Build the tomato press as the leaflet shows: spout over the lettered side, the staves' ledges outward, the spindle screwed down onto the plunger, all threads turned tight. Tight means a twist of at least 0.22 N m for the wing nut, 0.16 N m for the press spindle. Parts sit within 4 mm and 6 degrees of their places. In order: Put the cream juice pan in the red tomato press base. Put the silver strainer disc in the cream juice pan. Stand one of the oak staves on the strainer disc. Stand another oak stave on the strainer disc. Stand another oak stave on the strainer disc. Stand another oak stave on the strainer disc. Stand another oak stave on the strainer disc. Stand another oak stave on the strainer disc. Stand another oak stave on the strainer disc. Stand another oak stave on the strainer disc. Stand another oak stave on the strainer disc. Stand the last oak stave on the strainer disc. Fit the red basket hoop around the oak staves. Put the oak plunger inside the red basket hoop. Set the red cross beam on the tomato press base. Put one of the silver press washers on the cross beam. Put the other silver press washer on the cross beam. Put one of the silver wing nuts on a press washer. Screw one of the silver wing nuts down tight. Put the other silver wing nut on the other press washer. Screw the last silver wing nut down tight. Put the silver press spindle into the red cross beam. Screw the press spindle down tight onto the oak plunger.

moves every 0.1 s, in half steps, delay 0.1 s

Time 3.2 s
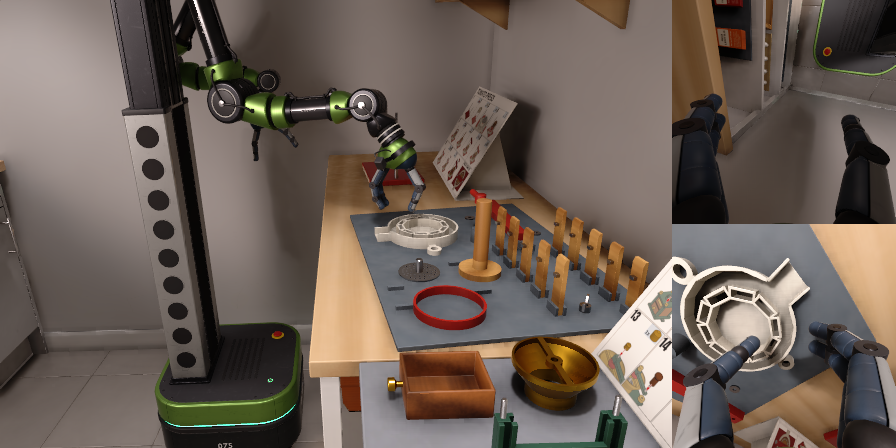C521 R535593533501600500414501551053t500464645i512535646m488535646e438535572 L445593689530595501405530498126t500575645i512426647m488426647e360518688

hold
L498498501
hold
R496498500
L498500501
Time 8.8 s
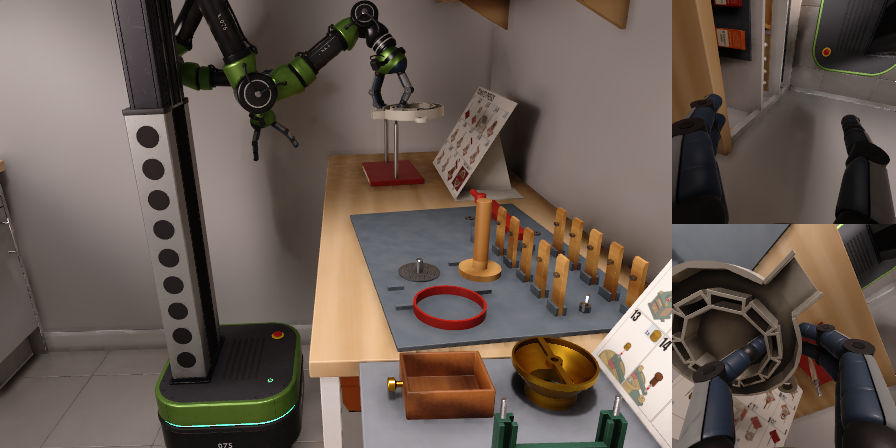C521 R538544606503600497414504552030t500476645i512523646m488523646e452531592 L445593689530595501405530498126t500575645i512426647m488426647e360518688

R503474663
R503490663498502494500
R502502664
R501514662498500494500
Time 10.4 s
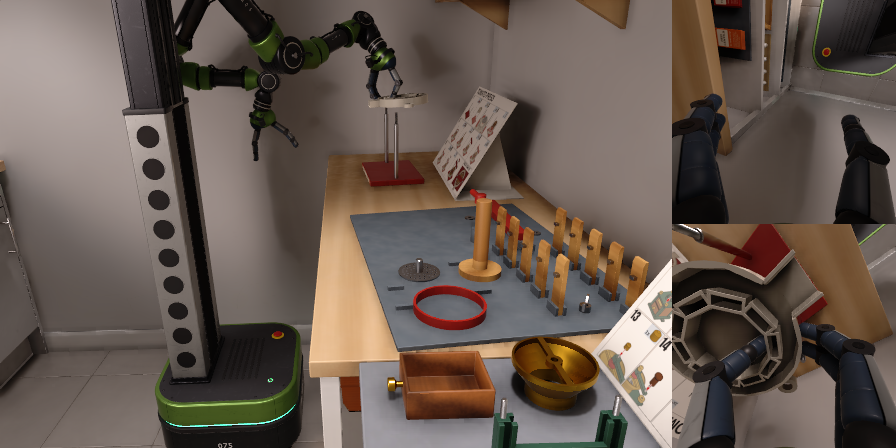C521 R540550675508600495416509553030t500476645i512523646m488523646e463512625 L445593689530595501405530498126t500575645i512426647m488426647e360518688

hold
hold
R498494496498500496500
hold
hold
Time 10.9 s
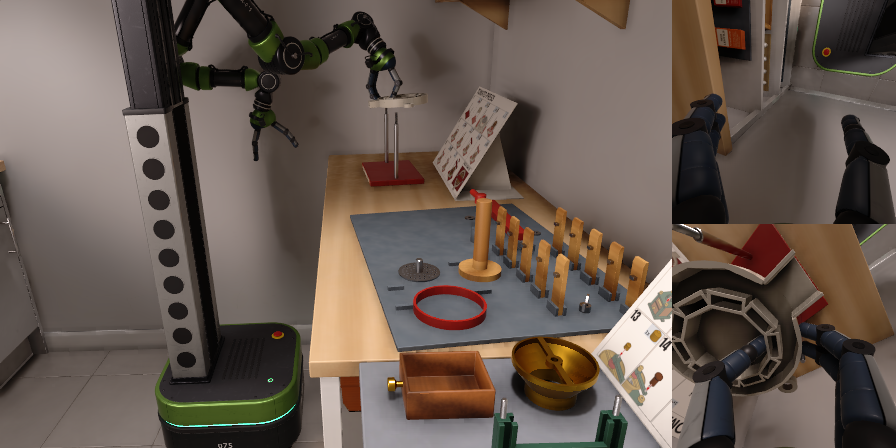C521 R540550675508600495416510553030t500476645i512523646m488523646e463512625 L445593690530595501405530498126t500575645i512426647m488426647e360518688

hold
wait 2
R497492497
R496492495
hold
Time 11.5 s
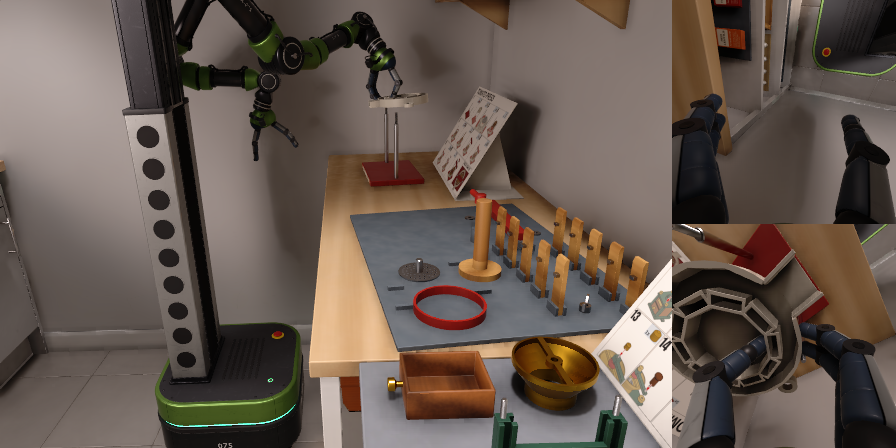C521 R540550675508599494416510553030t500476645i512523646m488523646e463512625 L445593690530595501405530498126t500575645i512426647m488426647e360518688

hold
hold
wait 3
R494496492501500502500
R489498485502500506500
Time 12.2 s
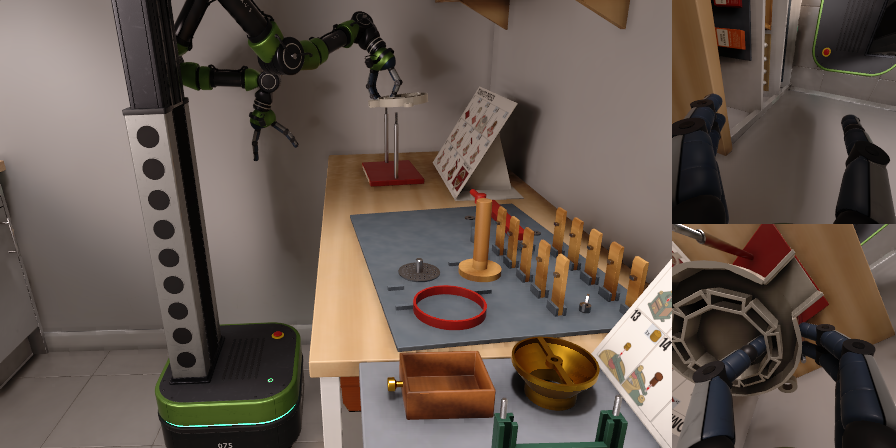C521 R540550675508600495416510553030t500476645i512523646m488523646e463513625 L445593690530595501405530498126t500575645i512426647m488426647e360518688

R486500478503500507500
R485500476503500507500
R489498483502500506500t500530486i500475490m500475490
hold
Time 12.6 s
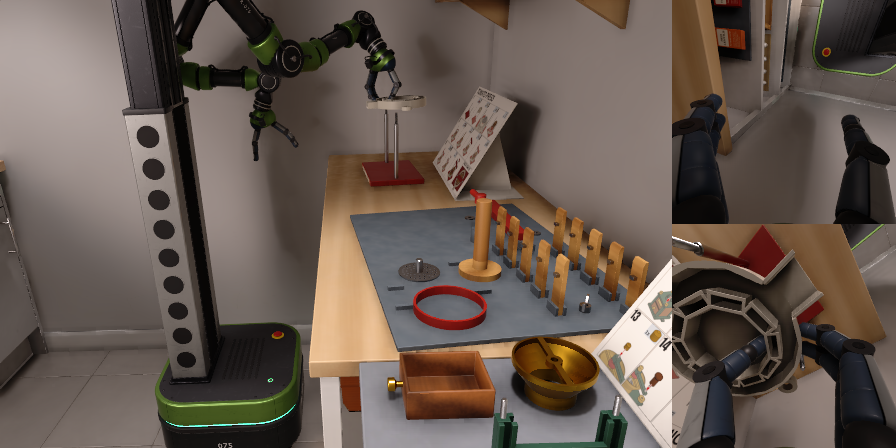C521 R538551672503600497415504553030t500476645i512523646m488523646e462514623 L445593690530595501405530498126t500575645i512426647m488426647e360518688

hold
hold
hold
hold
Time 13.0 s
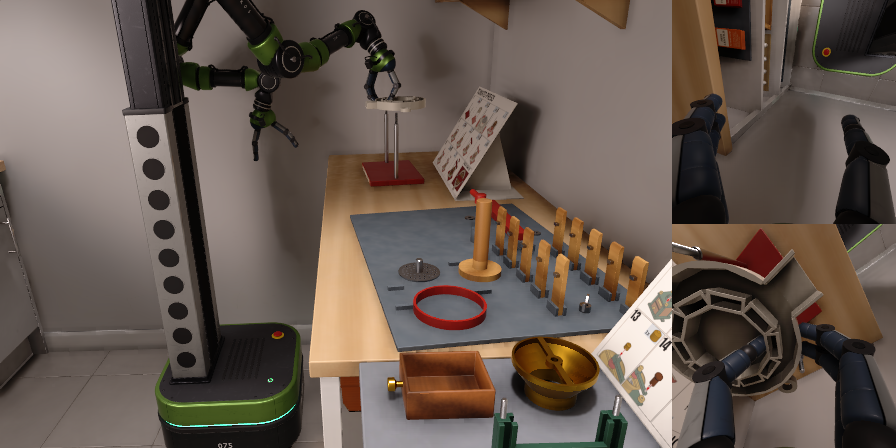C521 R538551672502600497415503553030t500475645i512523646m488523646e463514622 L445593690530595501405530498126t500575645i512426647m488426647e360518688

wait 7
R490496498
R483496496
R471498497
R464500496
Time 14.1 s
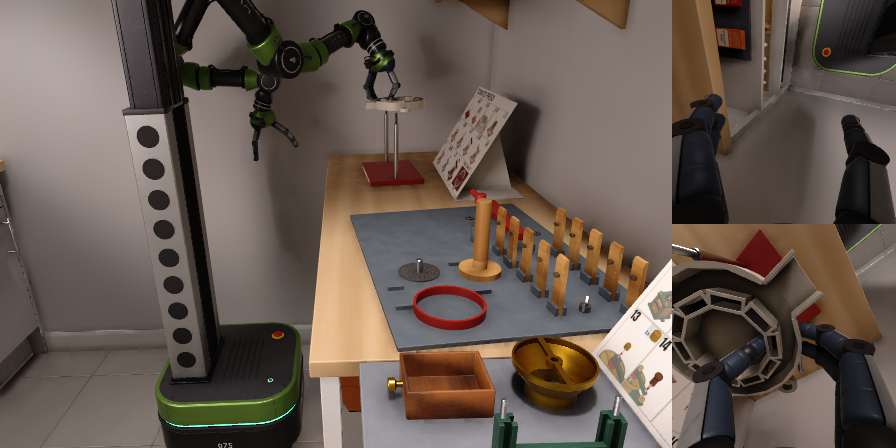C521 R537551672502600497416503553030t500475645i512523646m488523646e462515622 L445593690530595501405530498126t500575645i512426647m488426647e360518688

R464506496
R470510495
R480518498
R488526498497500499500
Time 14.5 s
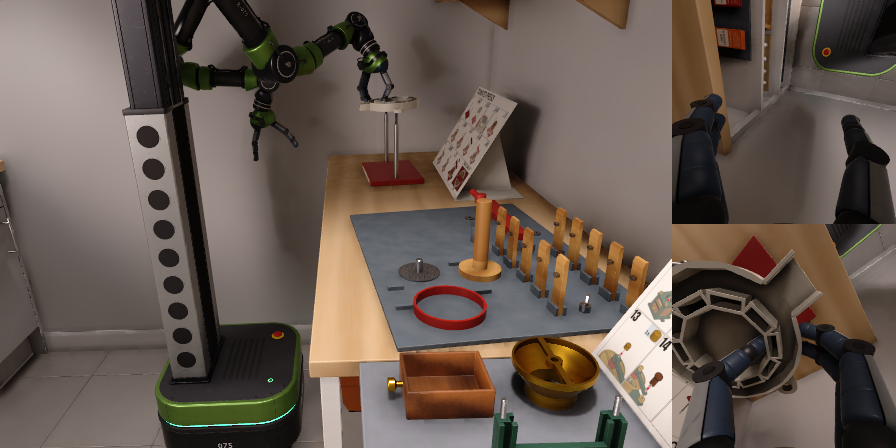C521 R532552671502600498416503553030t500475645i512523646m488523646e458518621 L445593690530595501405530498126t500575645i512426647m488426647e360518688

R497524499
R497524497
R497518497
R497512497
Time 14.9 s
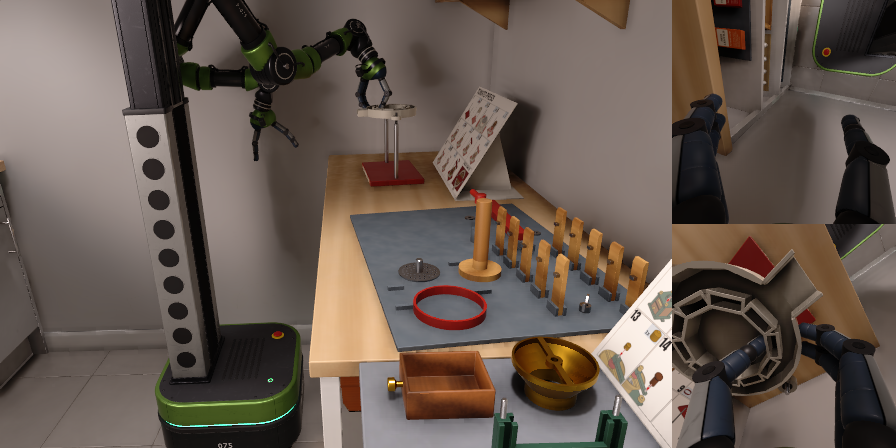C521 R531557671502600497416503553030t500475645i512523646m488523646e457519620 L445593690530595501405530498126t500575645i512426647m488426647e360518688

hold
hold
hold
hold
hold
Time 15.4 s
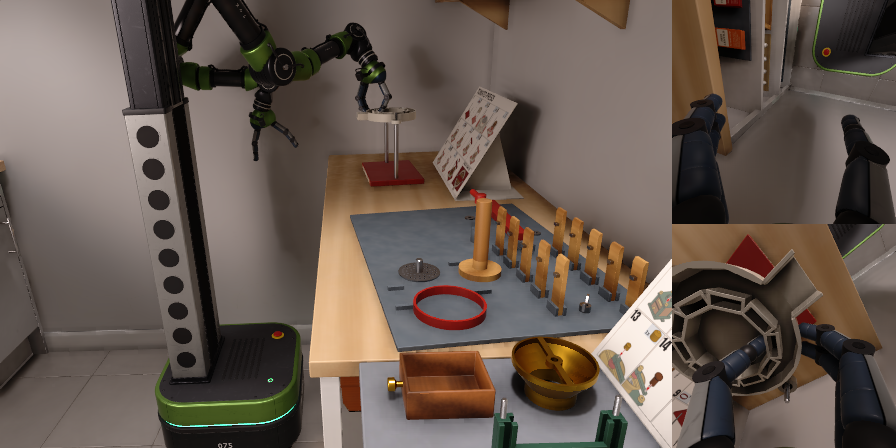C521 R531559671502600497415503553030t500475645i512523646m488523646e457519620 L445593690530595501405530498126t500575645i512426647m488426647e360518688

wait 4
R497496497
R497498497
R497500497498498496500
R497502497
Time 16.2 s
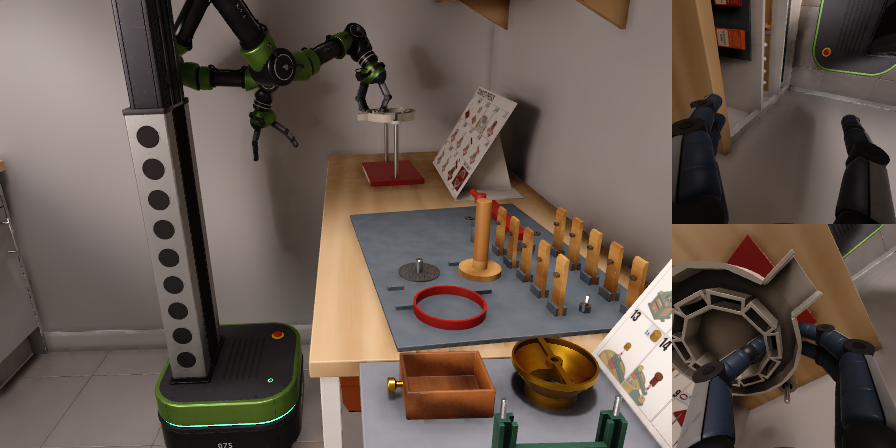C521 R531560671502600497415503553030t500475645i512523646m488523646e457519619 L445593690530595501405530498126t500575645i512426647m488426647e360518688

R497506497500498496500
R498510496
R498512496
R498512496
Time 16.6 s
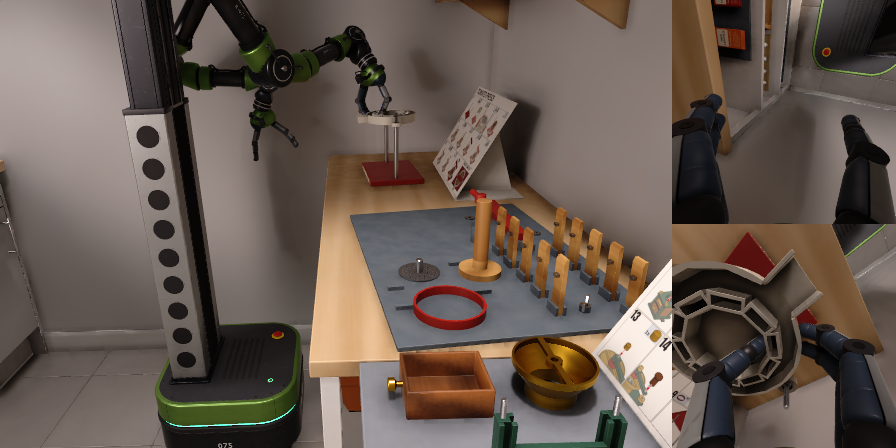C521 R530562671503600497415504552030t500475645i512523646m488523646e456520619 L445593690530595501405530498126t500575645i512426647m488426647e360518688

R497508497
R497504497
R497500497
hold
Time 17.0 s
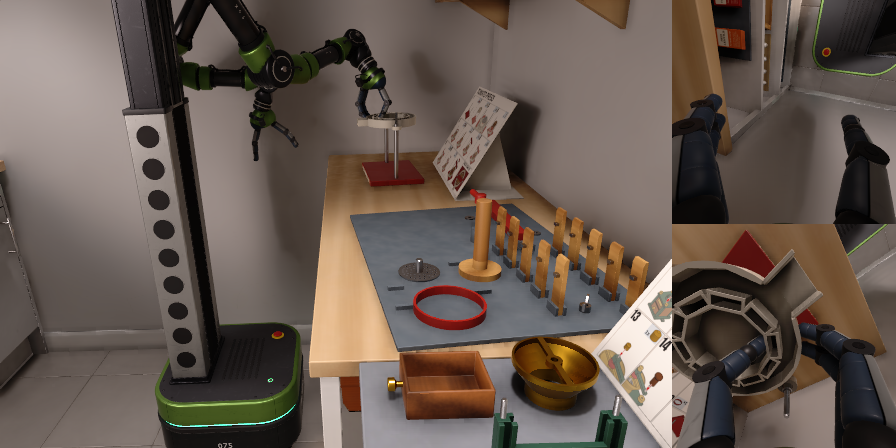C521 R530564671503600497415504553030t500475645i512523646m488523646e456520618 L445593690530595501405530498126t500575645i512426647m488426647e360518688

hold
hold
R497506499
R497520499
R497544499
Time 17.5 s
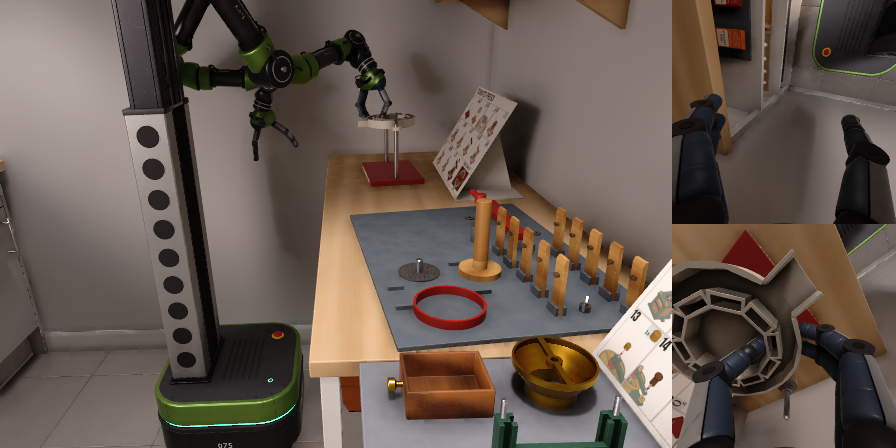C521 R530565671503600497415504552030t500475645i512523646m488523646e456520618 L445593690530595501405530498126t500575645i512426647m488426647e360518688

R499562498
R499580498
R499588498
R497592499
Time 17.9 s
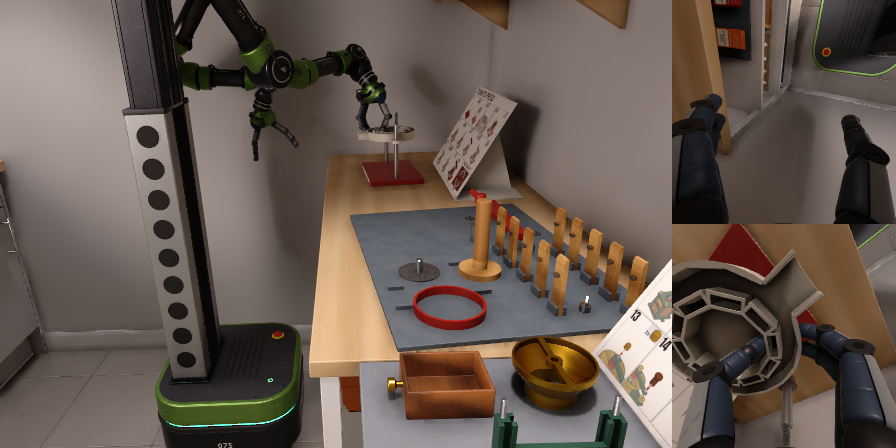C521 R531579671503600497415504553030t500475645i512523646m488523646e456520618 L445593690530595501405530498126t500575645i512426647m488426647e360518688

R497594499
R497590499
R498582496
R497568497
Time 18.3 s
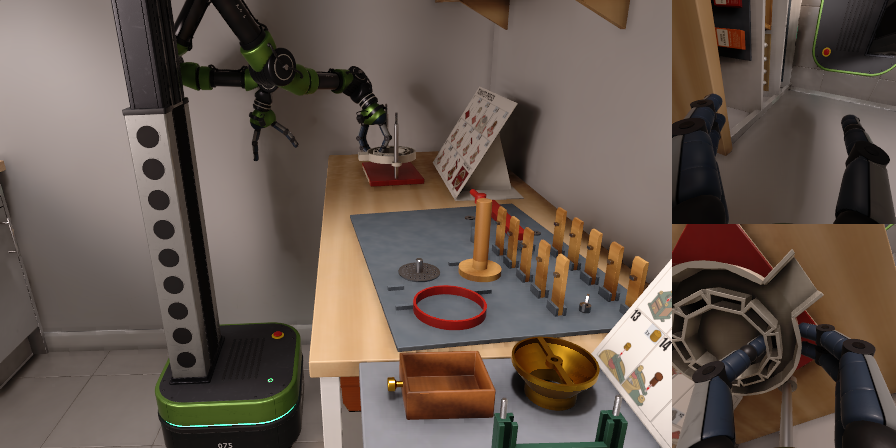C521 R531594671503600497415504553030t500475645i512523646m488523646e457519620 L445593690530595501405530498126t500575645i512426647m488426647e360518688

R497552497
R497532499
R497518497
hold
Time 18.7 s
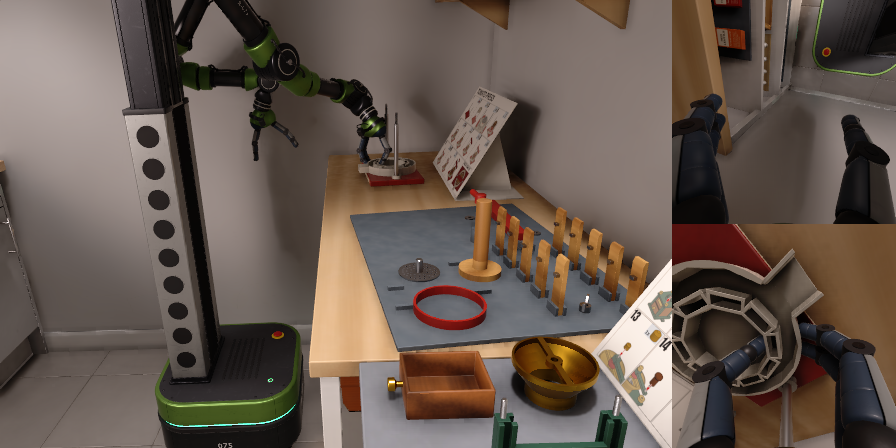C521 R531602671503600497415504553030t500475645i512522645m488522645e460516623 L445593689530595501405530498126t500575645i512426647m488426647e360518688

hold
hold
hold
R498504496
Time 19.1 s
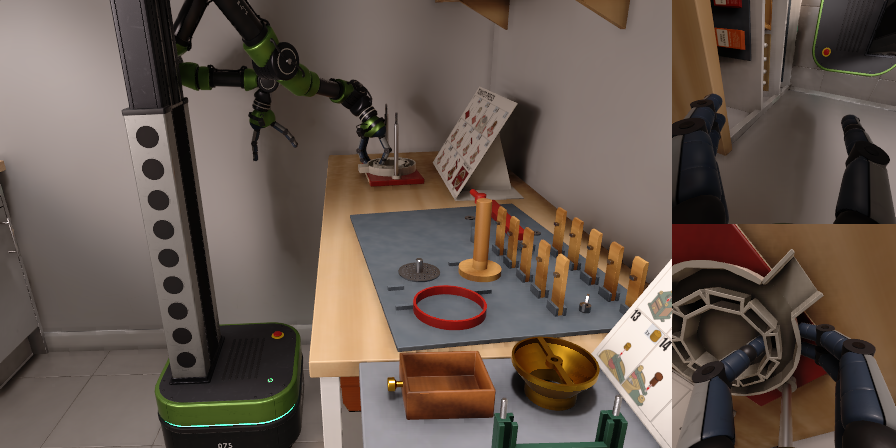C521 R531602671504600497415505553030t500475645i512522645m488522645e460516623 L445593689530595501405530498126t500575645i512426647m488426647e360518688

R499500498
R499498498
hold
hold
hold
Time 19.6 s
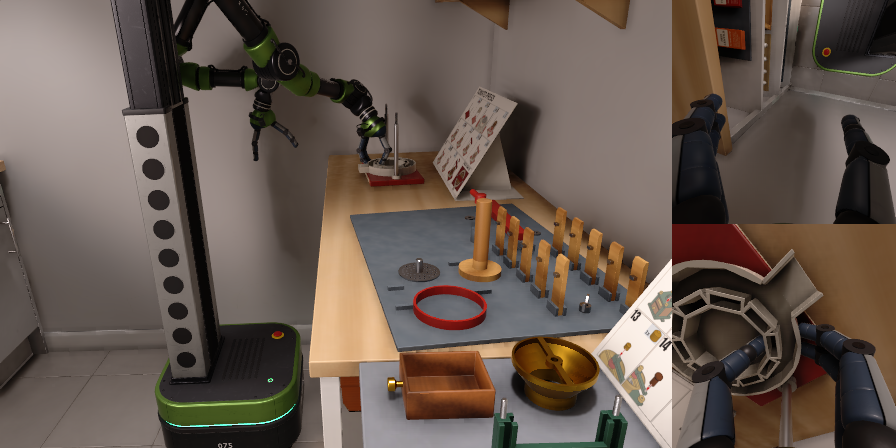C521 R531602671503600497415504553030t500475645i512522645m488522645e460516623 L445593690530595501405530498126t500575645i512426647m488426647e360518688

R497502499500500500500t500516495i500488497m500488497
Rt500501500i500499500m500499500
Rt500499500i500501500m500501500
Rt500498500i500503500m500503500
Rt500497500i500503500m500503500
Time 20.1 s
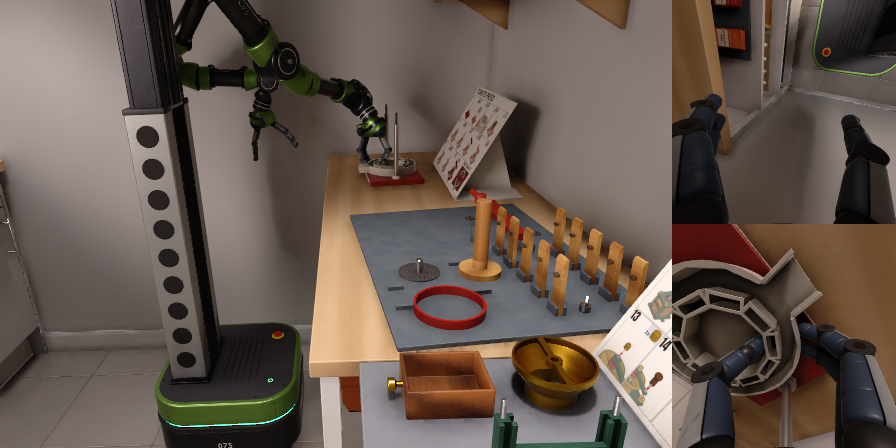C521 R531602671503600498415504553034t500473645i512523646m488523646e460516623 L445593689530595501405530498126t500575645i512426647m488426647e360518688

Rt500493500i500508500m500508500
Rt500492500i500508501m500508501
Rt500493500i500507501
Rt500497501m500504501
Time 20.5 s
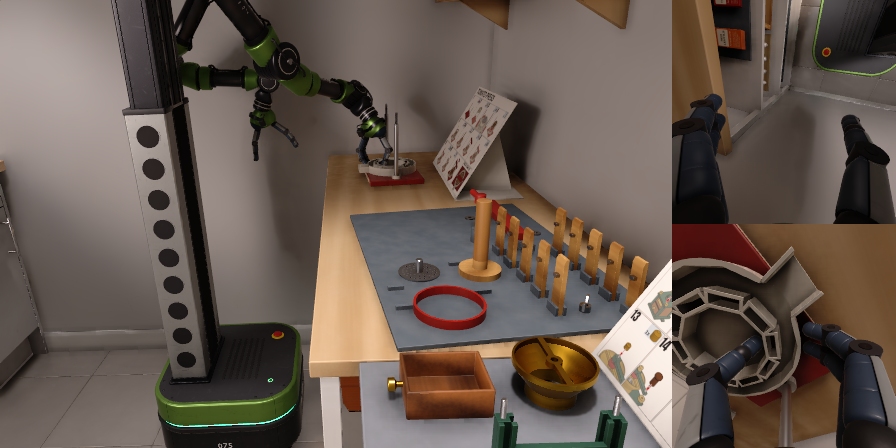C521 R531603672503600497415504553048t500465645i512531646m488531646e460516623 L445593690530595501405530498126t500575645i512426647m488426647e360518688

Rt500501500
R498494496
R499488498
R499478498
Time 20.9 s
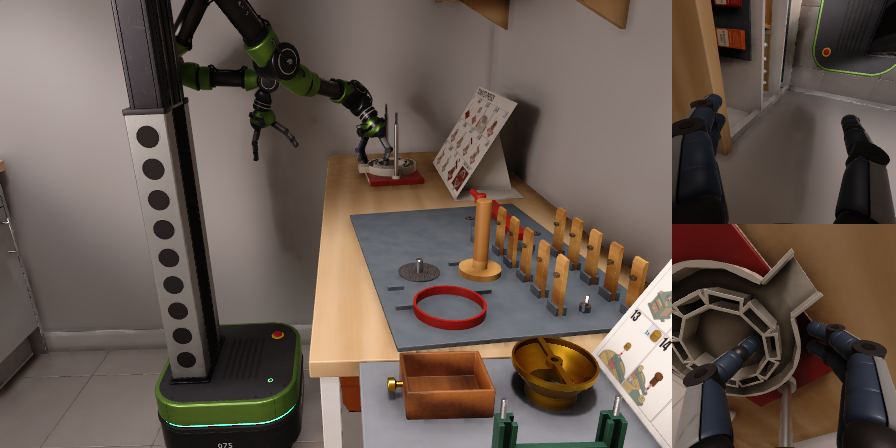C521 R531602671503600497415504553051t500465645i512533647m488534647e459516622 L445593690530595501405530498126t500575645i512426647m488426647e360518688

R499466498
R497464497
R497468497
R497476497
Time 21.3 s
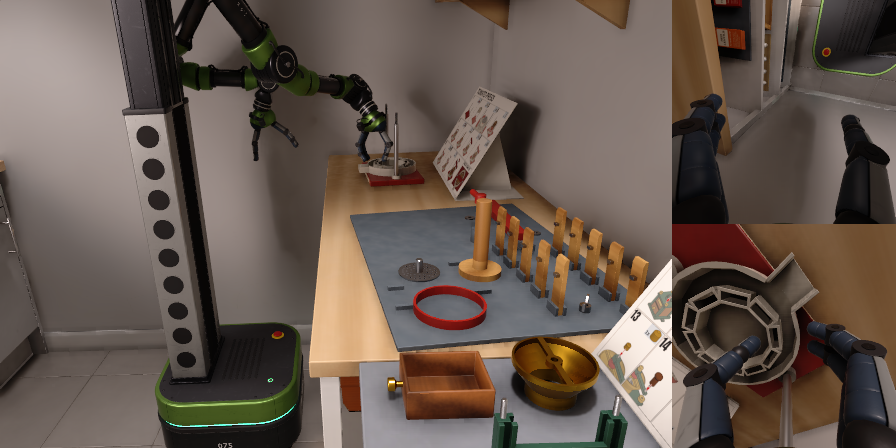C521 R531597671503600497415504553051t500465645i512533647m488534647e458518621 L445593690530595501405530498126t500575645i512426647m488426647e360518688

hold
hold
hold
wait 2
R497500482t500504500i500496500m500496500
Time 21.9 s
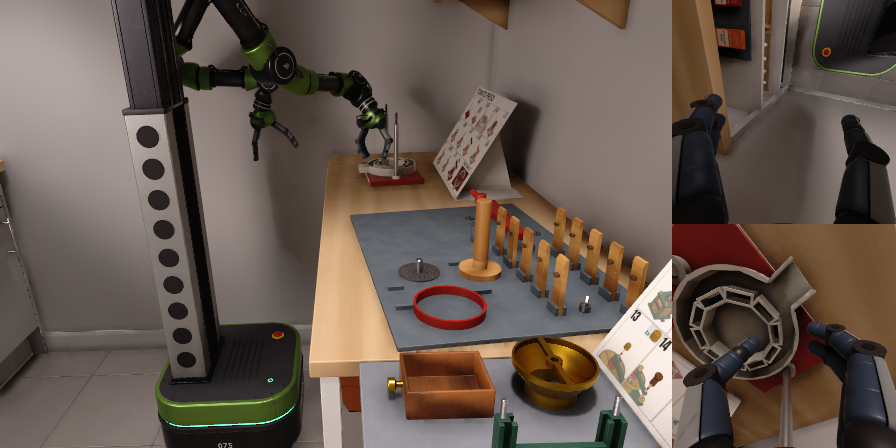C521 R531595671503600497415504553051t500465645i512533647m488534647e457518620 L445593690530595501405530498126t500575645i512426647m488426647e360518688

R496500458500502500500t500512500i500489500m500488500
R489500418500506500500t500507499i500494499m500494499
R486500384500508500500t500501500i500498500m500498500
R482500354501510502500t500502500i500498500m500499500
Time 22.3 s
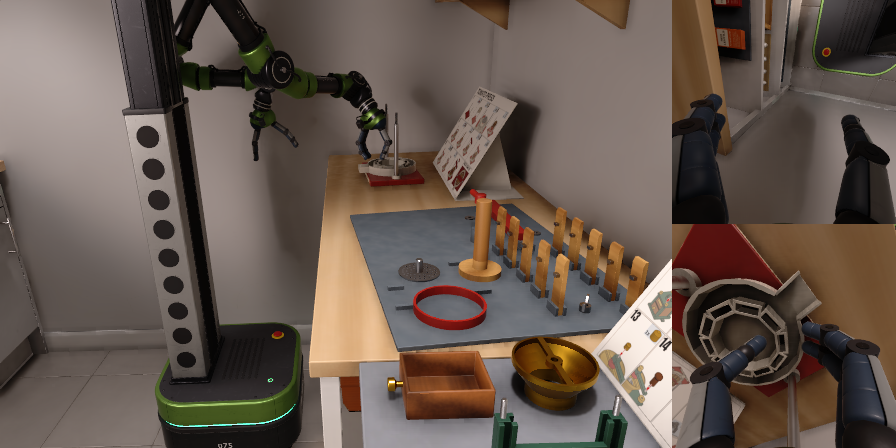C521 R530595666503600497416504554036t500473645i512526646m488526647e455522616 L445593690530595501405530498126t500575645i512426647m488426647e360518688

R480500337501510502500t500513497i500490498m500490498
R479498331501512502500t500502500i500497500m500497500
R478498329500512500500t500504499i500496499m500496499
R483498329500512500500t500512496i500489497m500489497
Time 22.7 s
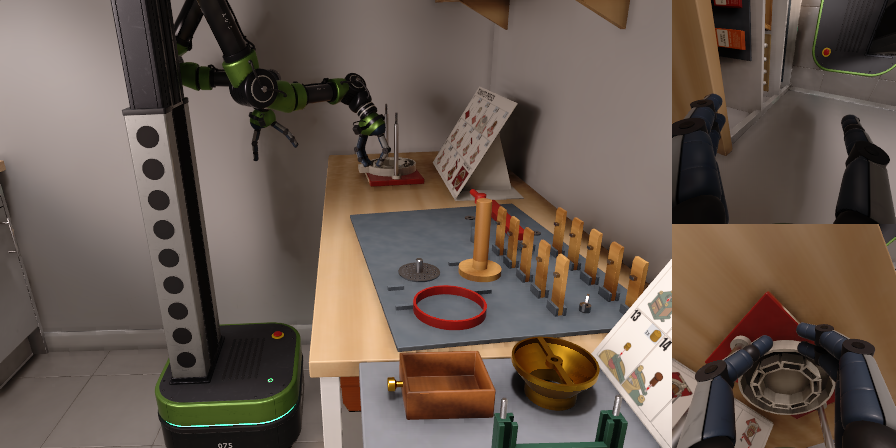C521 R527595640502600498419503559024t500480644i512521645m488521646e444532598 L445593689530595501405530498126t500575645i512426647m488426647e360518688

R485500330500512500500t500503500i500498500m500498500
R490500331498512501500t500508498i500493499m500493499
R492500330498512501500t500491503i500507502m500506502
R496498330498512501500t500492503i500506502
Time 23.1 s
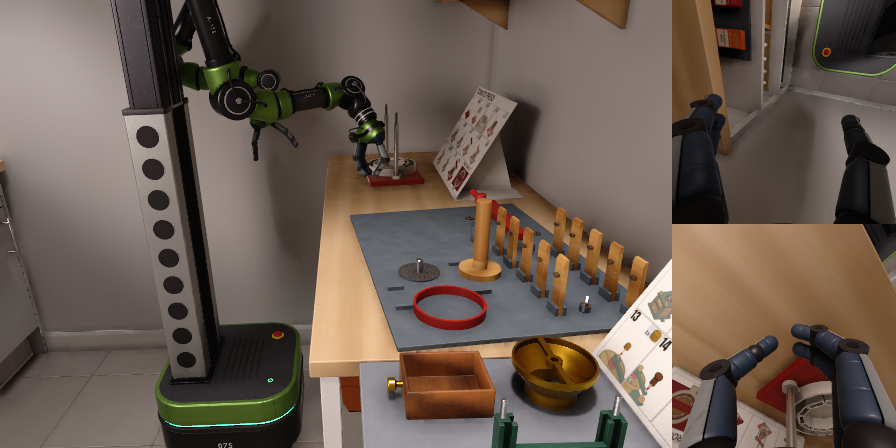C521 R525595607501600498424502565013t500486643i512515645m488516645e431537583 L445593689530595501405530498126t500575645i512426647m488426647e360518688

R501498331500512500500
R505498331500512500500m500503501
R508500332498512501500
R514500332498512501500
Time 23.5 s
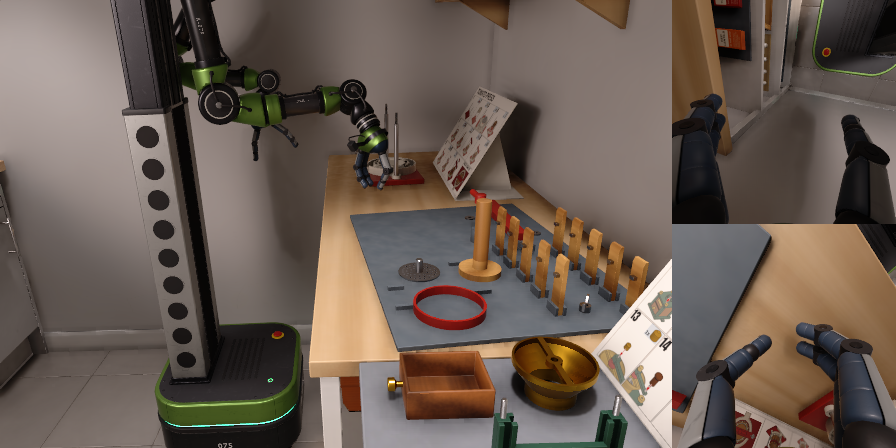C521 R525595577501600499429501570027t500477646i512522647m488521646e426537579 L445593689530595501405530498126t500575645i512426647m488426647e360518688

R518500332498512501500
R523500332499512498500
R526500333499512498500
R529500332497512499500
